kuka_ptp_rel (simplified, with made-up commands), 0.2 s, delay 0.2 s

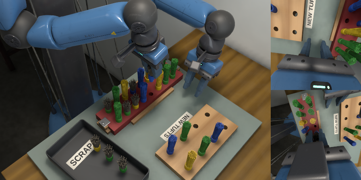R joints -36 0 112 12 -104 -52, 358 44 971, 0 25 -97, 100 3 0, 22. L joints -3 0 95 14 -94 96, 441 145 878, 1 -24 -97, -100 -3 0, 35. Torso joints 800. Base. Camera 717 -353 1549, -46 42 -78, 68 74 0

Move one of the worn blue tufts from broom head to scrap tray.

R: PTP_REL {A1 7.63, A2 0.20, A3 -0.10, A4 0.93, A5 -1.75, A6 -7.09}
R: GRIP(0.2)
L: PTP_REL {A1 -1.31, A2 3.91, A3 -0.38, A4 0.20, A5 -3.12, A6 2.18}
